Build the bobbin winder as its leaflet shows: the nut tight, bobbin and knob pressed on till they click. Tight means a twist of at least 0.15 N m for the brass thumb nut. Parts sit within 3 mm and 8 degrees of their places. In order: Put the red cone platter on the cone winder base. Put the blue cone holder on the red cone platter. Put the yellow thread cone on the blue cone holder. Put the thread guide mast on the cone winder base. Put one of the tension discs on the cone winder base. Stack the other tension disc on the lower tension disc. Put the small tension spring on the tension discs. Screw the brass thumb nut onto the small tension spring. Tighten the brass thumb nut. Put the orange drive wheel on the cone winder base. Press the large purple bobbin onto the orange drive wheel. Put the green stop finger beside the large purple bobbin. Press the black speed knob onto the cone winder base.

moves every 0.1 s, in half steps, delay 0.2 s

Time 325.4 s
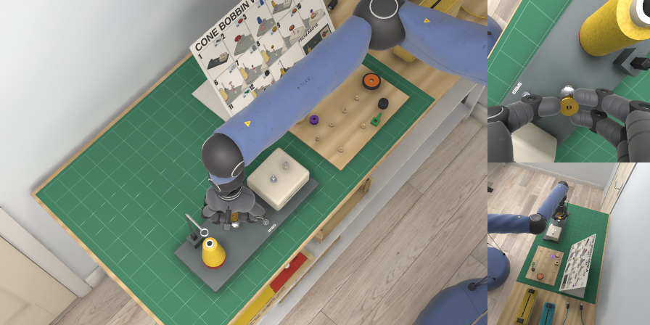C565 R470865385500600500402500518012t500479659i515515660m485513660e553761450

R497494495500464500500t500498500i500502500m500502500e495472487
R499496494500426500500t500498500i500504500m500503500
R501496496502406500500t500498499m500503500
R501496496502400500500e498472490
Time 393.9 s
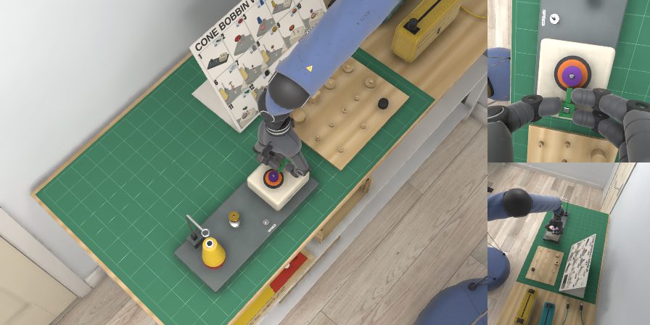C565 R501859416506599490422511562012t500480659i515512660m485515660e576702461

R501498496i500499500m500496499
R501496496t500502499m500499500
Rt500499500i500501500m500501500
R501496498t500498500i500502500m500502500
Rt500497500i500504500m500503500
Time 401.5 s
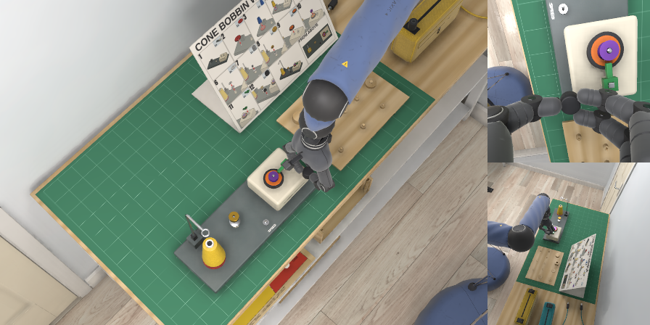C565 R515856407498600499441500581017t500479658i515520660m485517661e582729483

R425532434501486504500
R443544455501490504500
R464550472500492502500
R484542487499496502500
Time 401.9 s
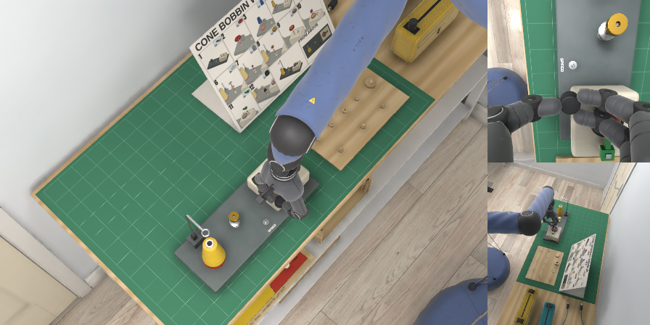C565 R497860391497600498431499573017t500479658i515520660m485517661e567732466

R497540497
R500516502
hold
hold
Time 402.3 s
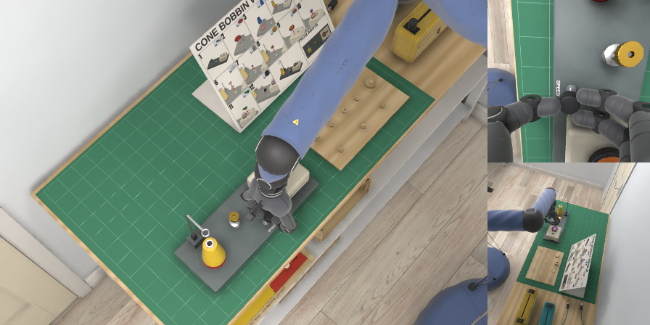C565 R492870387497600498429499570017t500478658i515519660m485516659e562738461

Rt500512494i500490495
R501498498
R497498497
R494498493502500500500
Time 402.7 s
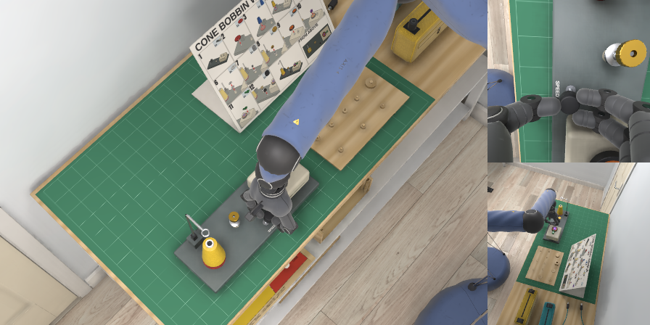C565 R492870387496600498429499570017t500479658i515519660m485516659e562739461

R494500491t500510495i500491496m500491495
R494500491502500501500t500508497i500493497m500493496
R497500495
R499500496
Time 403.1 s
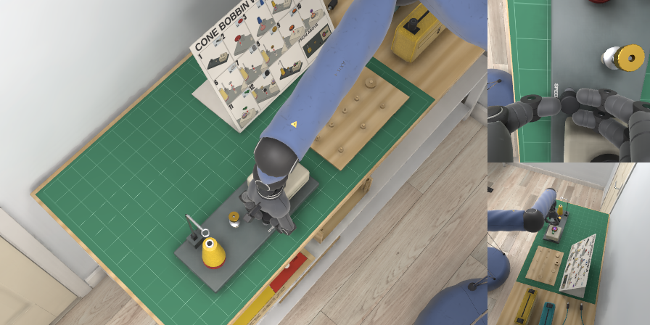C565 R490871386496600498429499570017t500479658i515519660m485516660e561739459

R501502498
R501502498
R501504498
R501506498
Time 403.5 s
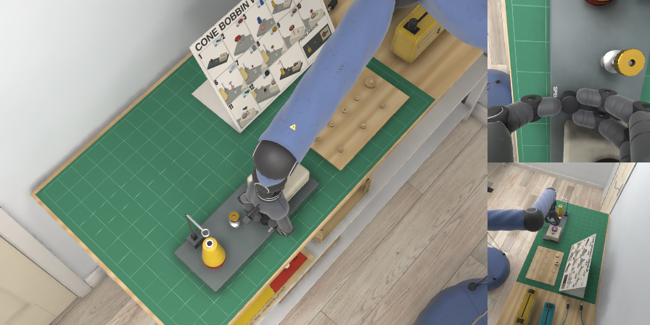C565 R490871386496600499429498570016t500479658i515519660m485516660e561739459

R502510500m500492495
R502510500
R502506500
R502504500t500509496i500492496m500491495
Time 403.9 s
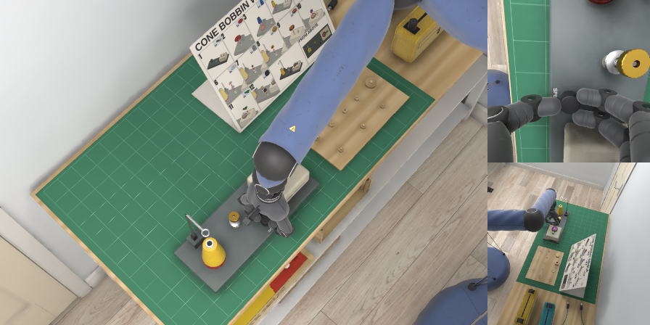C565 R490873386496600499429498570016t500479658i515519660m485516660e560740459

R502504500t500510495i500491495m500490494
Rt500511495i500490495m500489494
hold
hold
R502504500
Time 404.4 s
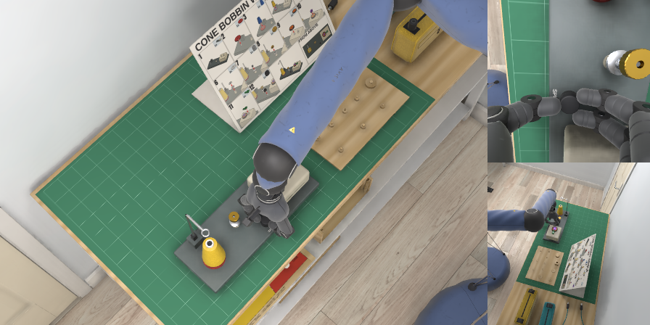C565 R490874386495600499429497570017t500479658i515519660m485516659e560741458

R502506500
R502508500
R502512500
R502514500
hold
Rt500512494m500491497
hold
R504508499
R504504499
R504500499
R504498499
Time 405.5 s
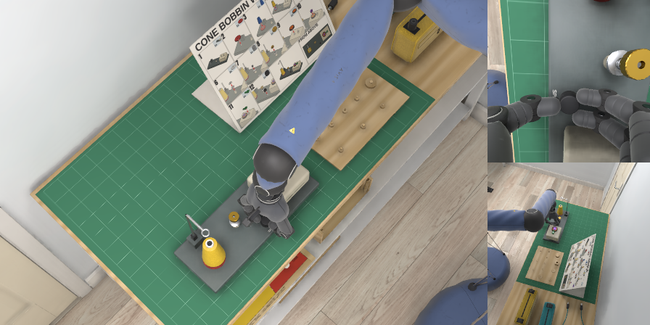C565 R490874386495600499429497570017t500478658i515519660m485516659e560741458

R502494500
R502492500
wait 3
R501496498
hold
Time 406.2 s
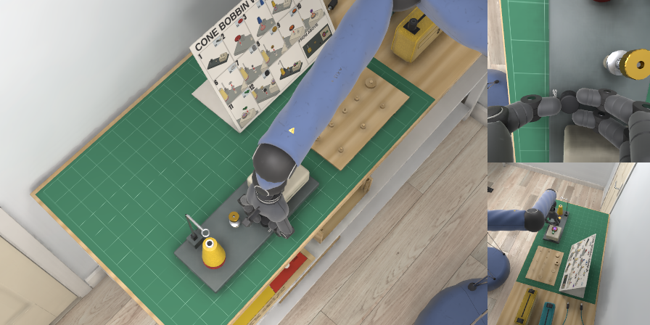C565 R490874386496600499429497570016t500479658i515519661m485516660e560741458

hold
hold
R501498498
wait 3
R502494500t500508496i500493497m500493497
R502492500t500502499i500498499m500498499
Rt500499500i500501500m500501500
R502492500t500498500i500503500m500503500
Rt500497500i500504500m500504500
Rt500496500i500505500m500506500
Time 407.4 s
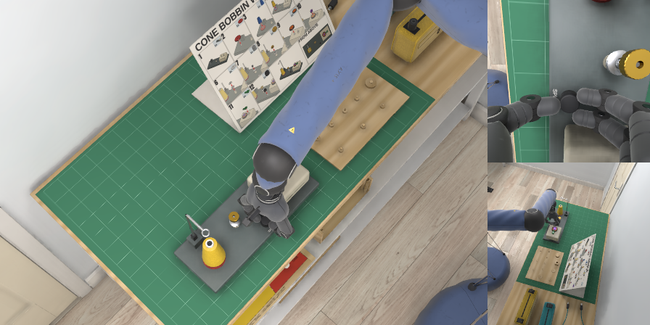C565 R490874386496600499429498570018t500477659i515520661m485516660e560741458

Rm500506500
Ri500502499m500505500
hold
hold
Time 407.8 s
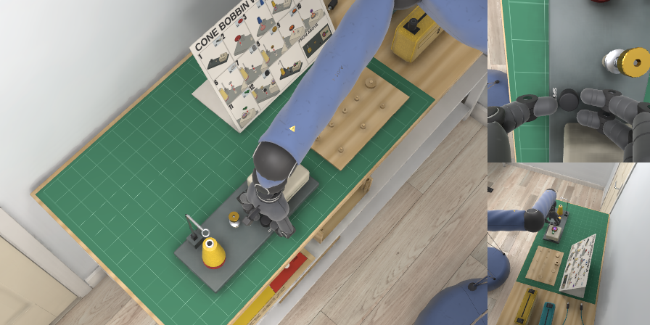C565 R490873386496600499429498570028t500474659i515525661m485523660e560740459

R501478498500502500500t500493500i500507500m500507500
R503458497501506504500t500490501i500510501m500511501
R506440492501520518500
R511434487500534531500i500505501m500505501
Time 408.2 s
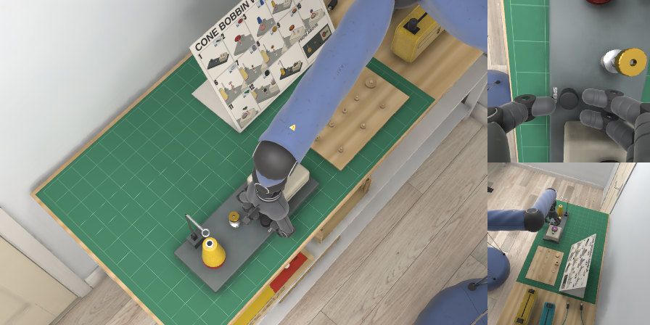C565 R490871386495600499430497571036t500470659i515529660m485528660e561740459

R514432484496544540500
R516436481493548545500
R516440481490550548500
R515444480486548549500
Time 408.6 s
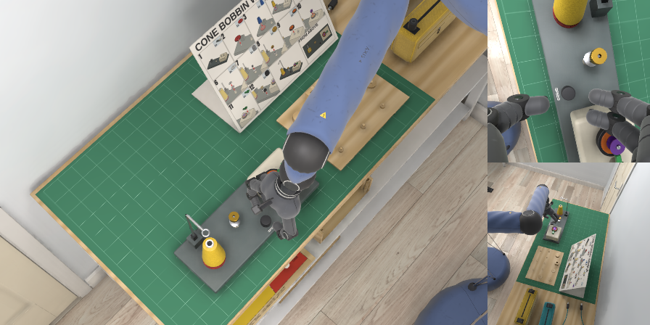C565 R491857384472596502453484587050t500463660i515535661m485535661e566734466

R518448481481544548500
R518448481479540547500e502494501
R516450481480532542500e496492491
R514454482482526536500e489492482
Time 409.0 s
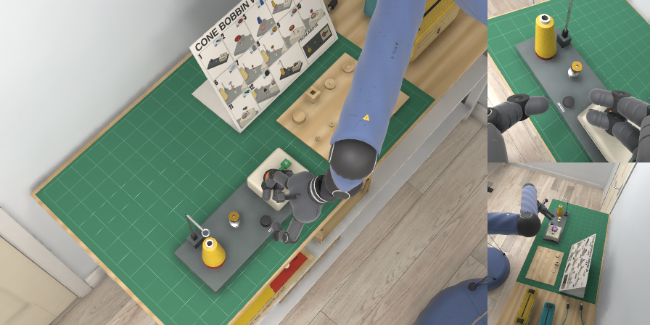C565 R494845380442581507492486599050t500463660i515535661m485535661e570731470

R511462485486518526500
R507468488492512518500
R504482493496506509500
hold
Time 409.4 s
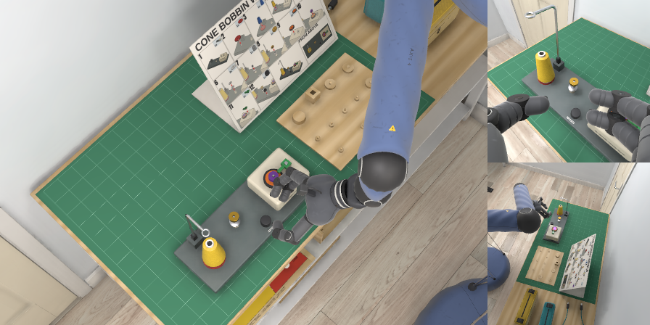C565 R496835378426566509511499599050t500463660i515535661m485535661e568728466

hold
hold
hold
hold
hold
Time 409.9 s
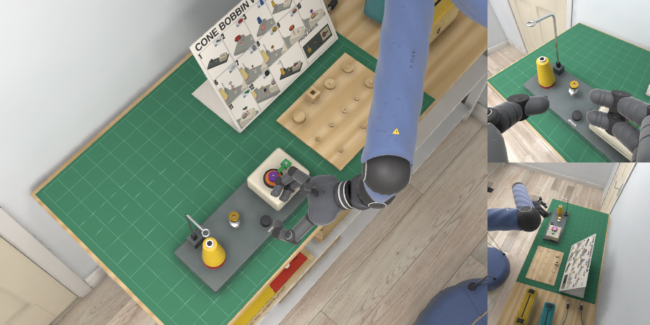C565 R496834377424564510513500599050t500463660i515535661m485535661e568727465

hold
hold
hold
hold
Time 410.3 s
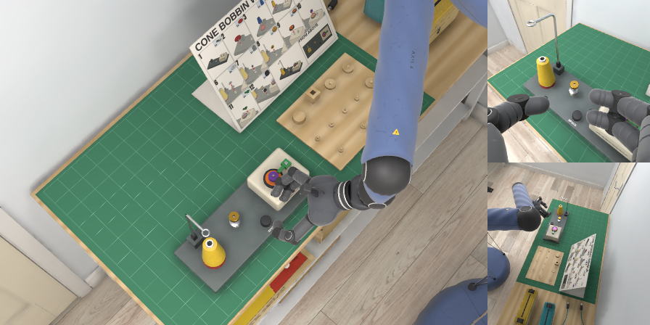C565 R496834377424564510513500599050t500463660i515535661m485535661e567727465

hold
hold
hold
hold
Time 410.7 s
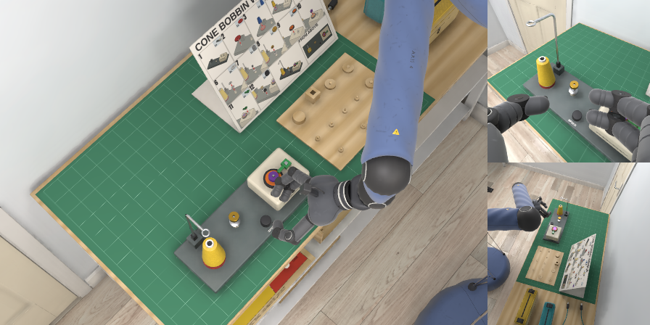C565 R496834377424564510513500599050t500463660i515535661m485535661e567727465

done
